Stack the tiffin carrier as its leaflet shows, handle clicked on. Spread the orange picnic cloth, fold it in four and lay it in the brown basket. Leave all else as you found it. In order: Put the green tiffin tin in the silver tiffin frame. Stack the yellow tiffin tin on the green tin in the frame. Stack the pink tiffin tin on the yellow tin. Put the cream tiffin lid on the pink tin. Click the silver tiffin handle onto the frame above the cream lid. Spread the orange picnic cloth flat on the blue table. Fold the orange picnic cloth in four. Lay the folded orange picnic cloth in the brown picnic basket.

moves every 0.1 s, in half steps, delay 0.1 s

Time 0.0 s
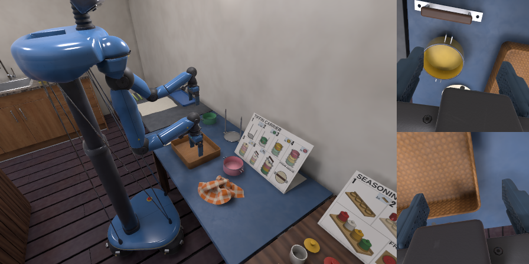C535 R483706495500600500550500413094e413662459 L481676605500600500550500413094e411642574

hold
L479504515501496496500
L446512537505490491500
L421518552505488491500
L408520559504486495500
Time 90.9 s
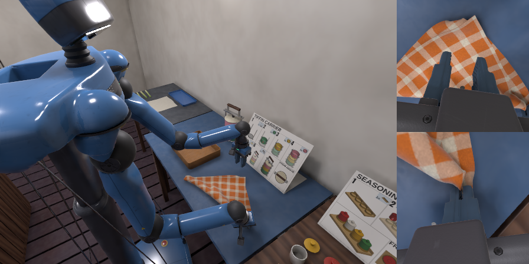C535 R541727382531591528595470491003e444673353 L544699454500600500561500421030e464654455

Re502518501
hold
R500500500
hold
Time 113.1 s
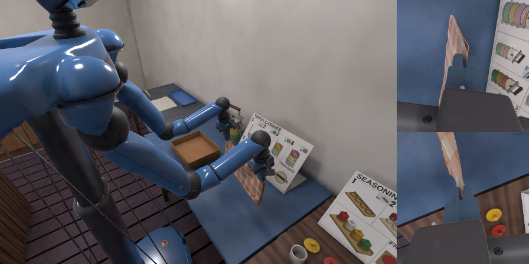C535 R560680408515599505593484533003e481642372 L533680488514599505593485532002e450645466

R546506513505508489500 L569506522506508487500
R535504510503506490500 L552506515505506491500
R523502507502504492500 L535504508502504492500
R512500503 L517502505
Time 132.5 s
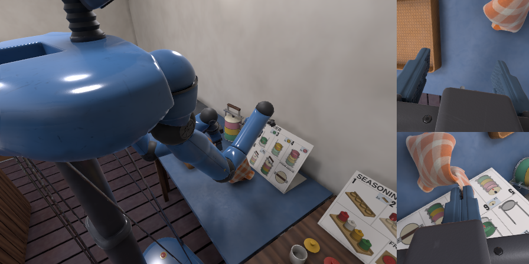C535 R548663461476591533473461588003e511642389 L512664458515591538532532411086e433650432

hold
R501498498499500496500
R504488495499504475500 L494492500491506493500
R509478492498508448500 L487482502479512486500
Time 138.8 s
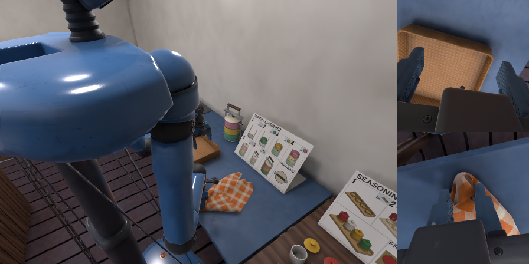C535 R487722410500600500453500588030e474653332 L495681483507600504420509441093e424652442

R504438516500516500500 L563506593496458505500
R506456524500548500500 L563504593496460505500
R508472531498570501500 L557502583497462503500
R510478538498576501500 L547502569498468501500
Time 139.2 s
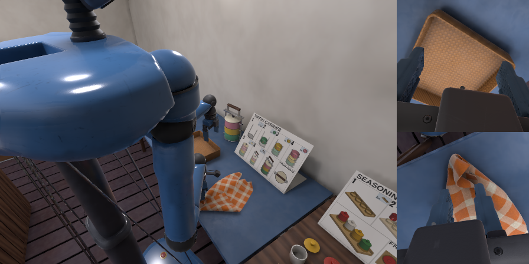C535 R488711414500600500476500597030e475653334 L509683502502600502441502419093e441642456

R509480542500576500500 L536502556498474501500
R509480542500578500500 L528500541499480502500
R509480540500578500500 L518500526500488500500
R509480540500576500500 L507500510
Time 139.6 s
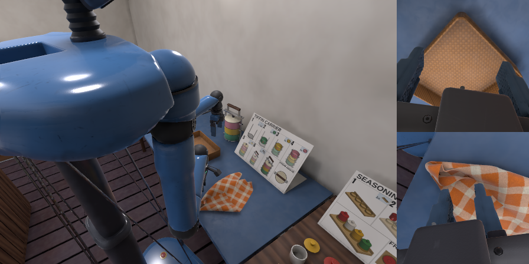C535 R491706423500600500535500594030e476655344 L517683514499600500457500410093e452631466

R509480542500578500500
R509480542500578500500
R509480540500576500500
R509480540500576500500
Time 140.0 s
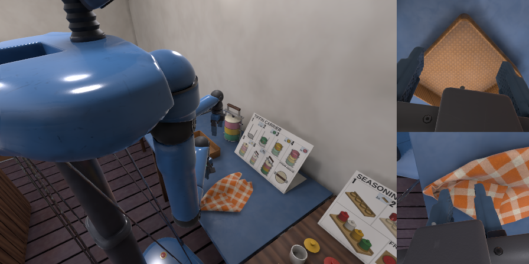C535 R493701434500600500585500552030e478655356 L518683514500600500458500409093e453630467

R509480542500578500500
R509480542500578500500
R509480542500578500500
R509480542500578500500
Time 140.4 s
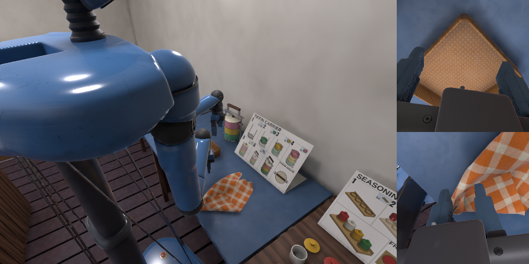C535 R495697443500600500600500494030e480655367 L518683514500600500458500409093e453630467

R509480540500576500500
R509480540500576500500
R509480542500578500500
R509480542500578500500
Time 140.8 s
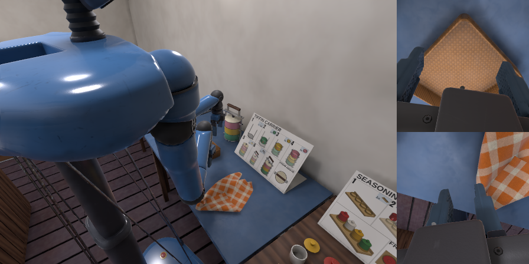C535 R497693451500600500584500445030e482653374 L518683514500600500458500409093e453630467

R511480541500578500500
R511480541500578500500
R509478542500576500500
R509478542501576498500
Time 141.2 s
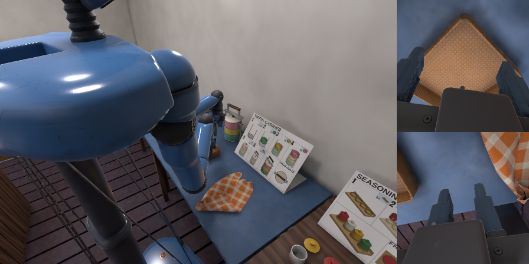C535 R500689461500600499538500407030e484650384 L518683514500600500458500409093e453630467

R509480540501574498500
R507484535502568501500
R506486529502558501500
R506488523500544500500
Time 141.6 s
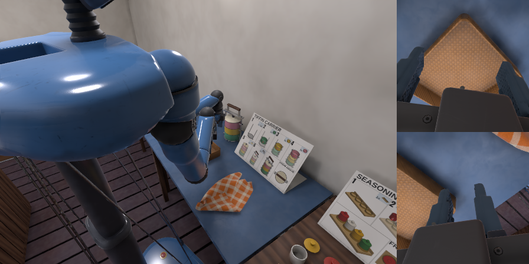C535 R502685470500600500480500402030e486646394 L518683514500600500458500409093e453630467

R504492516500528500500
R500496506500512500500
R500498500
hold
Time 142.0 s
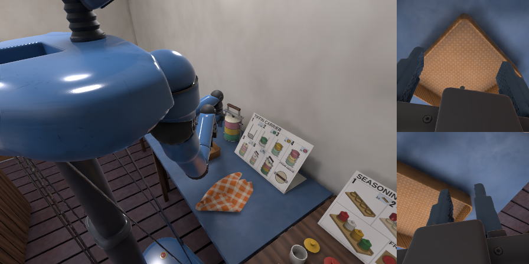C535 R503683472500600500467499405030e487645396 L518683514500600500458500409093e453630467

hold
B500501498
B499504491
B497508480
B496513468
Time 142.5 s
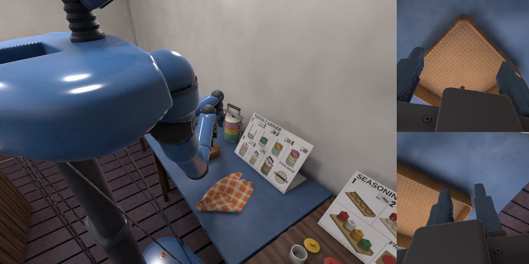C535 R503683471500600500466500406030e486645396 L519683513500600500457500410093e453630467

B495518458
B494521449
B493524441
B493527434
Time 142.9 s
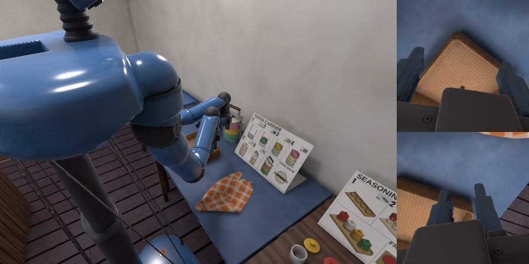C535 R508683464500600500455500411030e482645392 L528683504500600500446500416093e458630467

B493530429
B492531426
B492531424
B492531424
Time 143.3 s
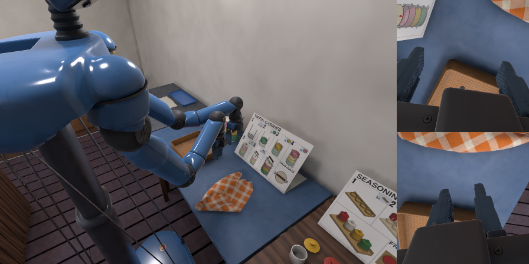C535 R513683452500600500437500423030e472645387 L542683487500600500429500430093e465630465

B493531425
B493529429
B493526435
B493524442
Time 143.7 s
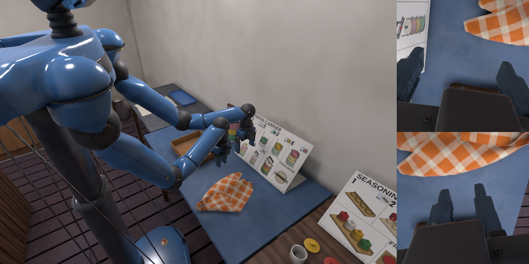C535 R516683436500600500419500441030e459645383 L553683462500600500413500450093e474630461

B494521449
B496516459
B497512469
B497508480
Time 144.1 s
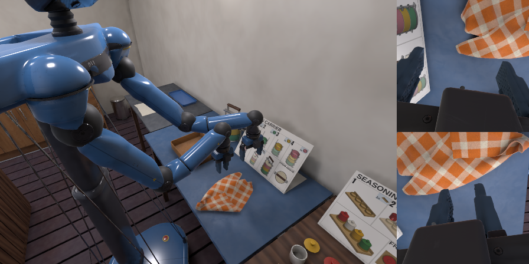C535 R516683428500600500412500453030e453645383 L556683449500600500408500462093e477630458

hold
hold
hold
hold
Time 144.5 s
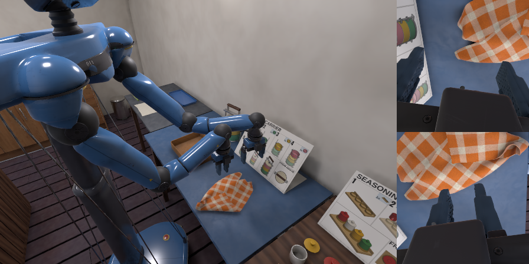C535 R516683425500600500410500456030e451645383 L556683445500600500406500465093e477630457

hold
hold
R500502500 L500502500
R500514500e500514500 L500514500e500514500
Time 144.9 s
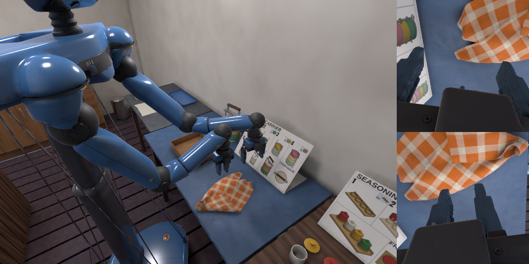C535 R516684425500600500410500456030e451645383 L556683445500600500406500465093e477630457

R498530499e500532500 L500528500e500532500
R498542499e500542500 L498542499e500542500
R500550500e498542499 L500550500e500542500
R500548500e498540499 L500548500e500540500
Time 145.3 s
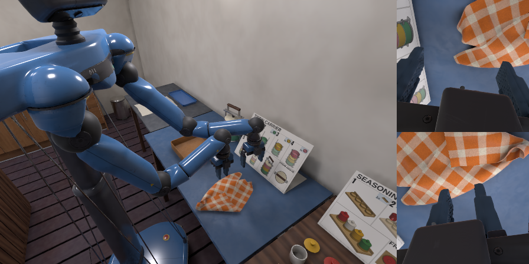C535 R516693425500600500410500456030e451653383 L556693445500600500406500465093e477638457

R500540500e500540500 L500540500e500540500
R500538500e500540500 L500538500e500540500
R500538500e500540500 L500538500e500540500
R500536500e500540500 L500536500e500540500
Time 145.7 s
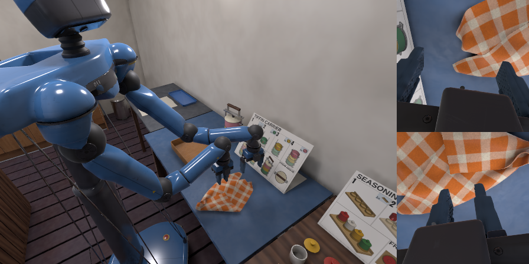C535 R516702425500600500410500456030e451662383 L556702445500600500406500465093e477647457

R500528500e502540501 L500528500e500540500
R500514500e502524501 L500514500e500526500
hold
hold
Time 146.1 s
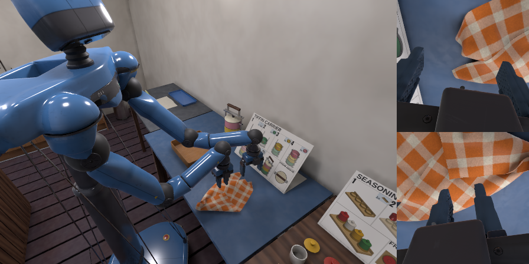C535 R516706425500600500410500456030e451667383 L557706445500600500406500465093e477653457

hold
L498500499
L498502499
R501514498 L501516498
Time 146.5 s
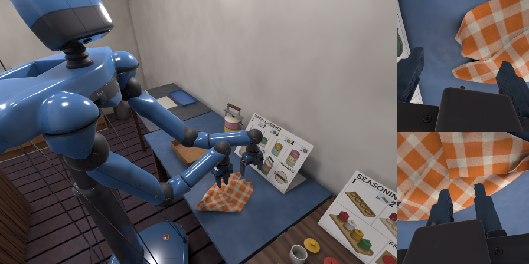C535 R516706425500600500410500456030e452667383 L556706445500600500406500465093e477652457

R501532498 L501534496
R501534496500502500500 L502536494
R499526496 L501528496
R499514498 L501514498
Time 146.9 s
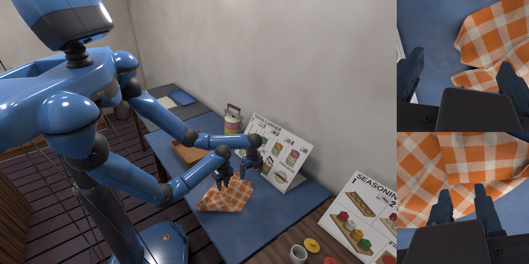C535 R516712425499600500410500456030e450668382 L557713444500600500406500465093e478652457

hold
L500500500
hold
R500502500501500498510 L500502500500502500460
R502520501 L502520499500502500460
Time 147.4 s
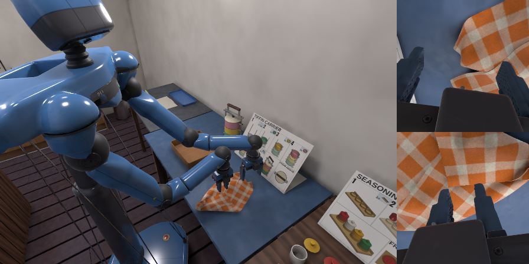C535 R516713425500600500410500456030e450668382 L557714444500600500406500465093e478652457

R501544502 L507542498500500500460
R499552502 L507552498
R500550500 L504552499500500500460
R500546500 L502548501500500500466
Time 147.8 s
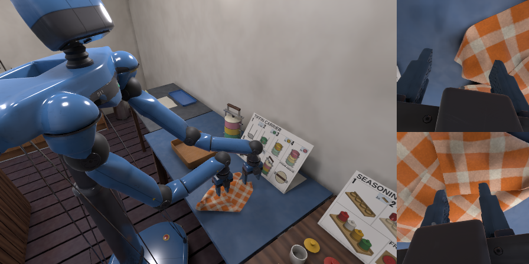C535 R516722425500600500410500456040e449668381 L558723444499600500406499466067e480649456

R500544500 L502542501
R500538500 L502536501
R500528500 L500528500
R500514500 L500516500
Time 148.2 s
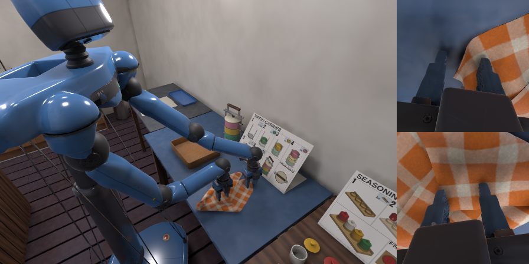C535 R516732425500600500410500456040e449668381 L558732444499600500406499466040e485644456

R500504500
L498504499
hold
hold
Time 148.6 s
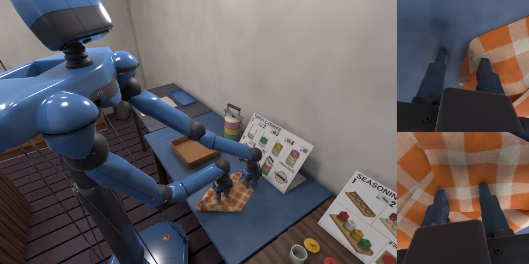C535 R516733425500600500410500456040e450668381 L558733444500600500406500466040e487641455

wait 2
R500504500500500500490 L498506501500500500460
R499504502500500500490
R499504502500500500490
L498506501
R500504500500500500490
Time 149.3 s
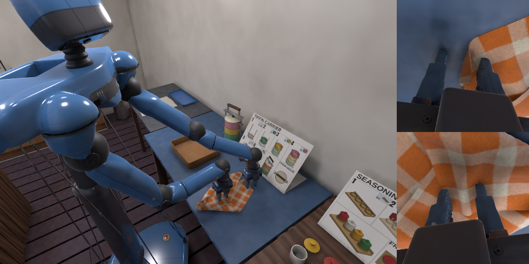C535 R516733425500600500410500456030e450668382 L558733444500600500406499466029e487642456

R500504500500500500490
R500504500500500500490
hold
R500504500500500500490
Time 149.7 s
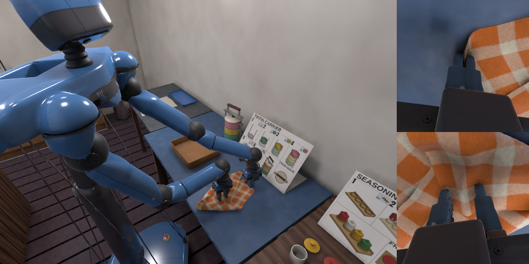C535 R516733425500600500410500456020e450668381 L558733444500600500406500466002e486642456

R502504501500500500490
R502504501500500500492
R502504501500500500495
hold
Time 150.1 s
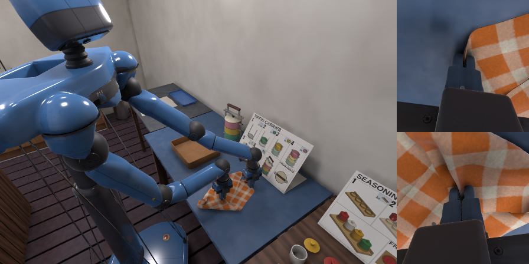C535 R516733425500600500410500456005e450668382 L558733444500600500406500466002e486642456

hold
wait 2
R502488501501498498500 L499492504
R504472501501496498500 L496474505502500499500
R506454500501494498500 L496452507
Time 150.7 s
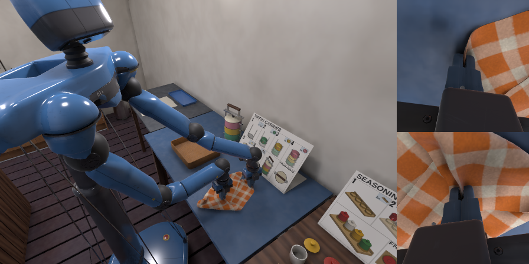C535 R517730425501600500411501455004e449669381 L558731444500600500406500466002e483647456

R508440500501492498500 L492440506501500498500
R506442502501490498500 L492440506
R504452501500492500500 L493450504502500499500
R504466499500496500500 L497464503
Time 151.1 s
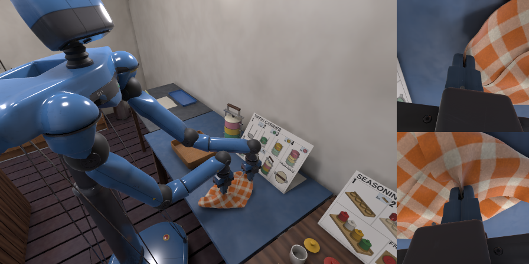C535 R518718425502600501414502449004e450668382 L557718446502600501406502466002e477653457

R504476499500496500500 L499478504
R502488501 L499488502
hold
hold
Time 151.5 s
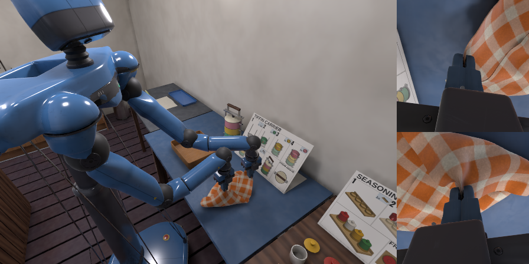C535 R519715425502600501415502448004e451668382 L556715446502600501406502466002e476653458

hold
hold
hold
L502500499
R501502498
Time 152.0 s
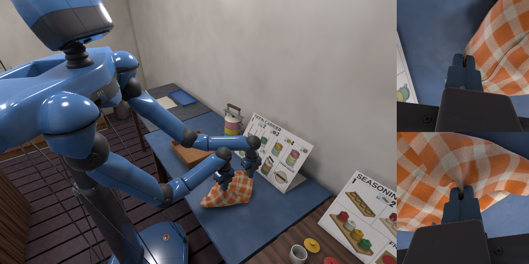C535 R519715425502600501415502448004e451668382 L556715446502600501406502466002e476653457

hold
hold
hold
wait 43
R502478501502476494500 L499478502502498494500
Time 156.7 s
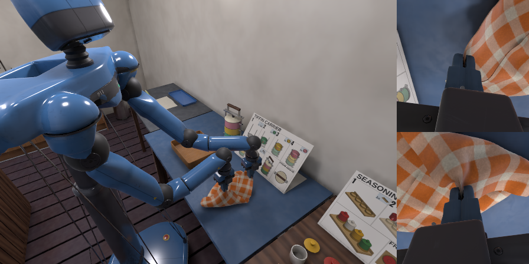C535 R519715425502600501415502448004e451668382 L557715446502600501406502466002e477653457

R504456501503448488500 L499456504505496489500
R504444501504436487500 L499444504508496488500
R506442502502432484500 L498442506508496488500
R508442502499432483500 L498442508508496488500
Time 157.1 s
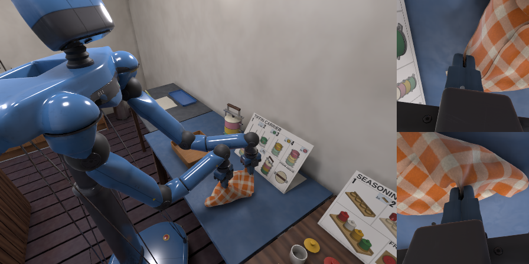C535 R520707425508600505436509424004e449669381 L557707447509600505407510464002e473656457

R512442503497432482500 L497442512508496488500
R513442504497430480500 L498442514508494488500
R516442502495432480500 L498442514508494488500
R518442503491432479500 L498442516508496488500
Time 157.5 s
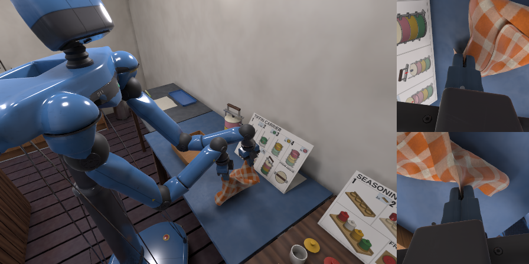C535 R522694426519598511485513402004e449669381 L556694449518598510410521462002e470659457

R522440504491432479500 L498442520508496488500
R524440505490434476500 L497442524506496485500
R527442506488434476500 L497442526506496485500
R533442509486434475500 L496442530508496488500
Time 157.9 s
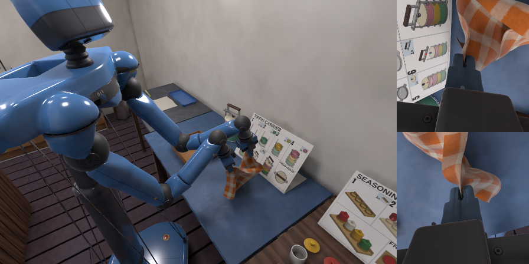C535 R527681427528595516538505408004e452667382 L556681453528595516414532460002e468660457

R539442509485436473500 L496442534508496488500
R545442511483436470500 L494442542506496487500
R551442510481438472500 L493442548506496485500
R561442513479438471500 L494442557508496486500
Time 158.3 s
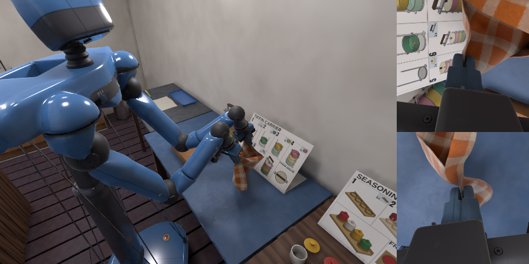C535 R535668428538590522577483438004e458663384 L555668461537590521419543460002e468660459

R570440516480438469500 L492442564508496488500
R578442518478442469500 L492442573506496487500
R586446518478446469500 L490446578506498487500
R590450519479452471500 L489450582506498487500
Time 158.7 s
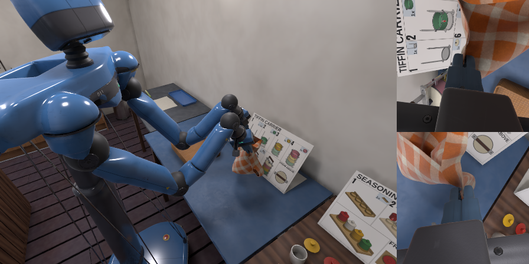C535 R551655432546585526589457483004e469655387 L553655475546585526425553460002e469660464

R594454521480456474500 L489456584505496489500
R596460521482462476500 L490462587505498491500
R596466519483468479500 L490466587504498493500
R588472519487476482500 L490474580504498493500
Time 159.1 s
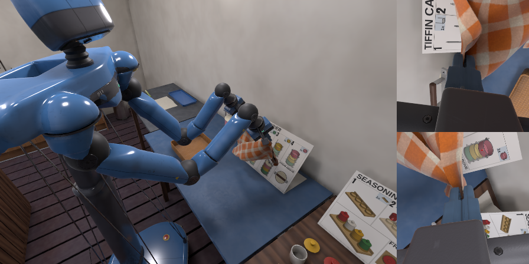C535 R575644436553579530577440524004e484638390 L551644497553579530431561461002e470659474

R577478516492482485500 L490480570504498495500
R559486513494488490500 L491486554
R540490507497494495500 L494490536501500498500
R521496498499498498500 L494496521502498499500
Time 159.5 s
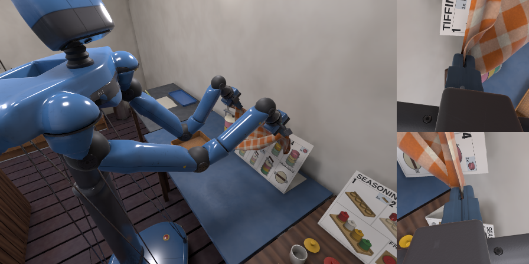C535 R590640440555577533567436538004e491626392 L550640510556577531433564461002e470658481

R509498492499502498500
hold
hold
hold
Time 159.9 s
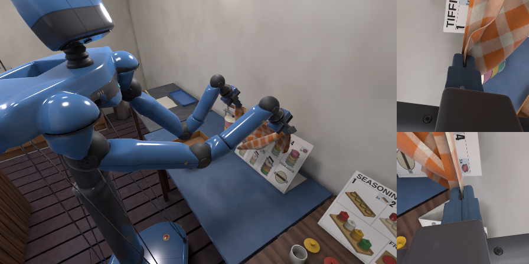C535 R591639441555576533566436539004e491625392 L550640512556576532434565462002e469658481

hold
hold
hold
R485518481 L479514494
